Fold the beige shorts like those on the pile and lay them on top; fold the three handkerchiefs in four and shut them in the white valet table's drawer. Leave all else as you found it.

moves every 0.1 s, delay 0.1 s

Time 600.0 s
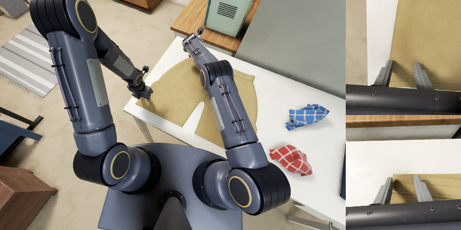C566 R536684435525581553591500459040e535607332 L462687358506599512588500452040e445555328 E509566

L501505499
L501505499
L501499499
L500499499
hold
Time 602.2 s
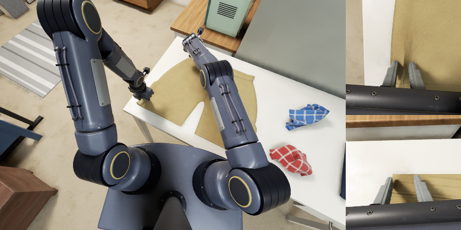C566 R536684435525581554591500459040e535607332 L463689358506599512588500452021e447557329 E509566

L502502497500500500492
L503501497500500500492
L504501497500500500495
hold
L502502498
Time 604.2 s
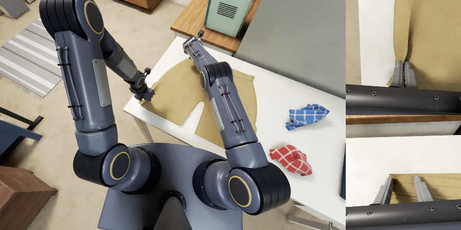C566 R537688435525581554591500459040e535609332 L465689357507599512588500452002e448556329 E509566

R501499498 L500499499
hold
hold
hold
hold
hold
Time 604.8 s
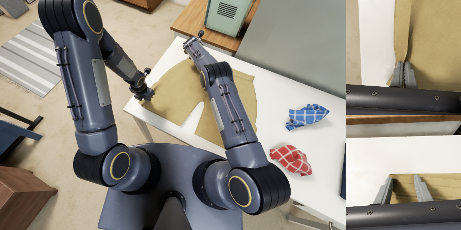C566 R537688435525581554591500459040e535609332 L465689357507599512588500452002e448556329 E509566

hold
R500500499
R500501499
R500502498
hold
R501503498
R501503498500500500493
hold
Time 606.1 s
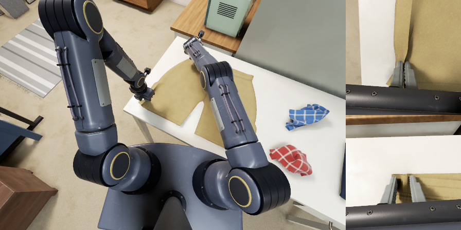C566 R537688435525580554591500459024e535608332 L465689357507599512588500452002e448556329 E509566

R504503497499500500490
R504503497499500500493
R505503496499500500493
R505503496
hold
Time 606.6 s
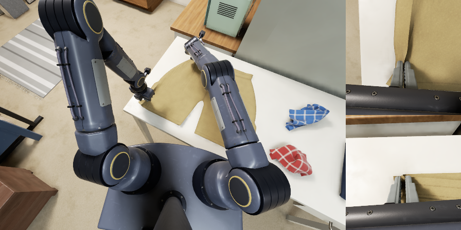C566 R538688434524581554591500459008e536607332 L465689357507599512588500452002e448556329 E509566

hold
R503503497
hold
hold
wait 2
R504498497 L503488498
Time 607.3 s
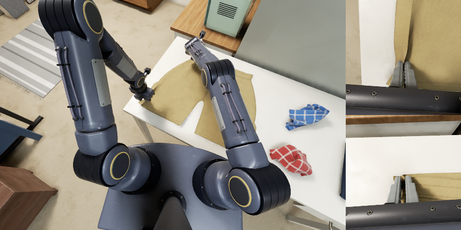C566 R539688434524581554591500459008e536606332 L465689357507599512588500452002e448556329 E509566

R505494496 L506477497
R505490496500501500500 L507472495
R504488497 L508472495
R504488497 L509473495
R504488497 L509473495
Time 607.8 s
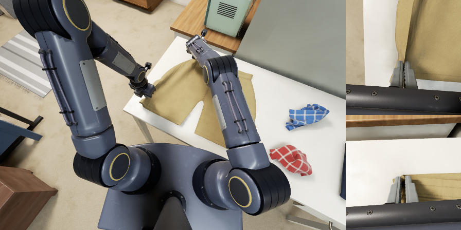C566 R540684433524581553591500458008e537602332 L467677356507599512588500452002e446549322 E509566

R503489498500499500500 L509474494
R503490498500498500500 L511474494
R503491498500497500500 L512474493
R503491497500497500500 L512475492
R503491497500497500500 L513475492
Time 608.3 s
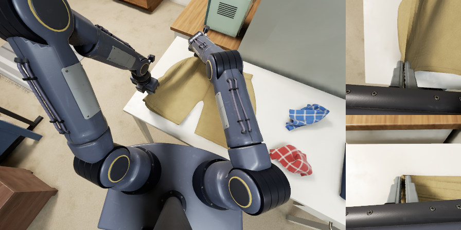C566 R542680432523581554592500461008e538596331 L472665353507599512588500452002e444541311 E509566

R502491498500497500500 L514476492
R502492498500497500500 L515477491
R503492498500497500500 L515478491
R504491497 L516479491
R504491497500498500500 L516480491
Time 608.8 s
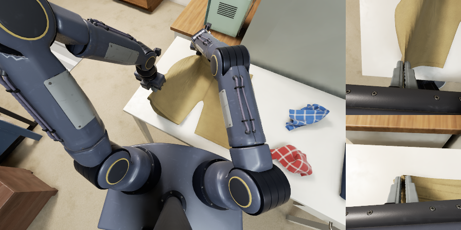C566 R543675431520581555594500466008e540590330 L479652349507599512588500452002e443535301 E509566

R504491498 L518480490
R504492497 L518481489
R504491497 L519482489
R504491497 L520483489
R505492496 L521483488
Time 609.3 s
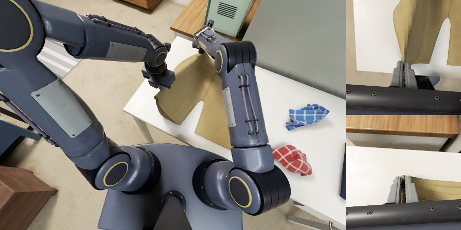C566 R545671430519581555595500467008e542586330 L489642344507599512588500452002e443532295 E509566

R505492496 L522483488
R505492496 L522485487
R504492497 L521487487
R503494498 L513492491
L505497496
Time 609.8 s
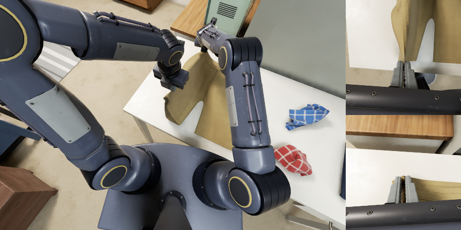C566 R547667429519581555595500467008e543582328 L500634338507599512588500452002e445531292 E509566

hold
hold
hold
hold
hold
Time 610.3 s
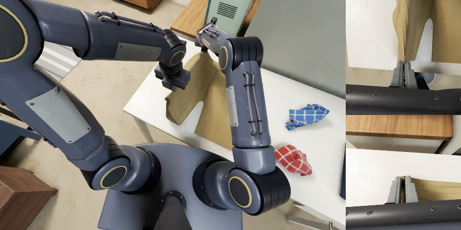C566 R547667429519581555595500467008e544581328 L501634338507599512588500452002e446531292 E509566

hold
hold
hold
hold
hold
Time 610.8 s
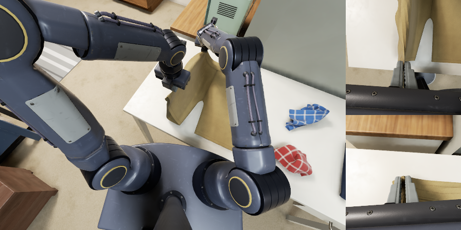C566 R547667429519581555595500467008e544581328 L501634338507599512588500452002e446531292 E509566

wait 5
B499499500
B499497500
L500499498 B499496500
B499495500
B498494500
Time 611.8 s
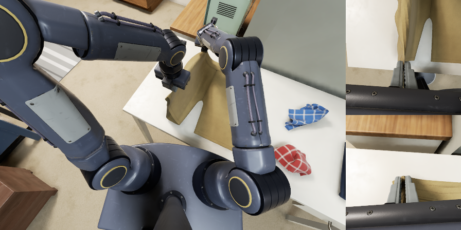C566 R547667429519581555595500467008e544581328 L501634338507599512588500452002e446531292 E509566

B497494500
B497493500
B497492500
B497490500
B496490500
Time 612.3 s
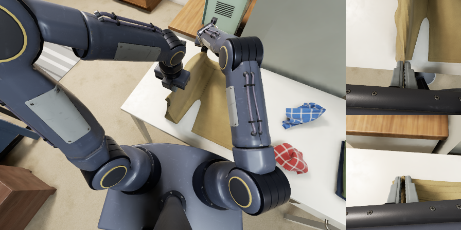C566 R547667429519581555595500467008e544581328 L501634338507599512588500452002e446531291 E509566

B496489500
B496488500
B496488500
B495487500
B495487500
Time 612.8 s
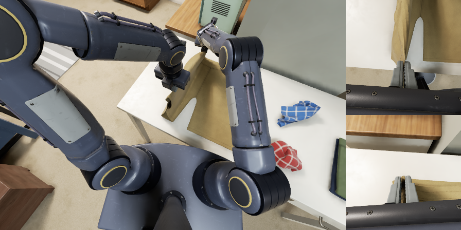C566 R547667429519581555595500467008e544581328 L501634338507599512588500452002e446531291 E509566

B495486500
B494485500
B494485500
B494484500
B495484500
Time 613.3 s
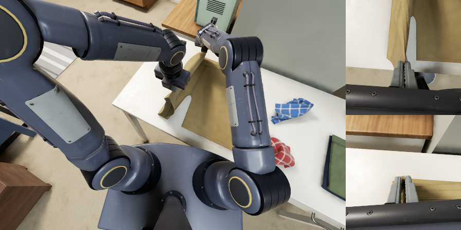C566 R547667429519581555595500467008e545581327 L501634338507599512588500452002e447531291 E509566

B494484501
B494484500
B494484500
B494483500
B494483500
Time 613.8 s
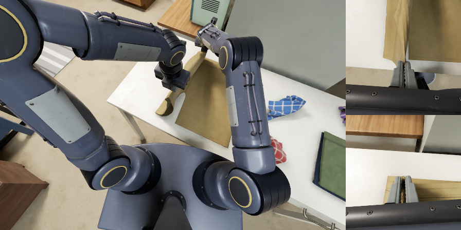C566 R547667429519581555595500467008e544581328 L501634338507599512588500452002e446531292 E509566

B494483500
B494484500
B494483500
B494484500
B494485500
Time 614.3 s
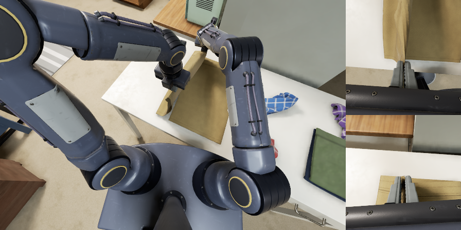C566 R547667429519581555595500467008e544581328 L501634338507599512588500452002e446531291 E509566

B494485500
B495485500
B495485500
B495486500
B495487501
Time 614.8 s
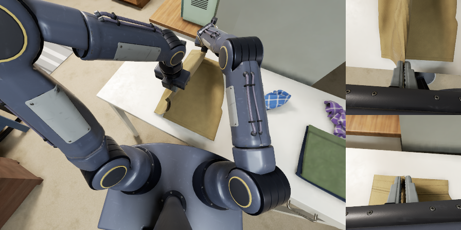C566 R547667429519581555595500467008e544581328 L501634338507599512588500452002e446531291 E509566

B495487501
B495488500
B496488500
B496489500
B497490500
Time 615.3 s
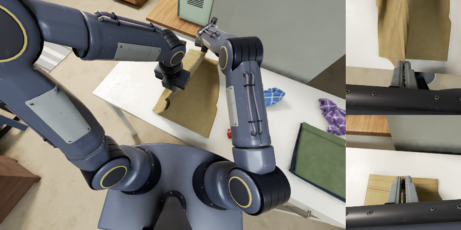C566 R547667429519581555595500467008e544581328 L501634338507599512588500452002e446531292 E509566

B497491500
B497492500
B497493500
B498494500
B498495500
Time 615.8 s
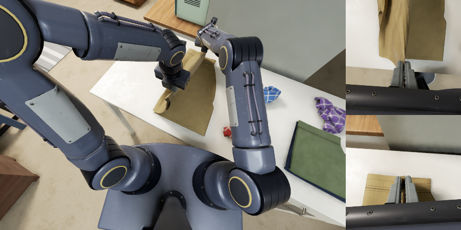C566 R547667429519581555595500467008e544581328 L501634338507599512588500452002e446531292 E509566

B498496500
B499497500
B499498500
hold
hold
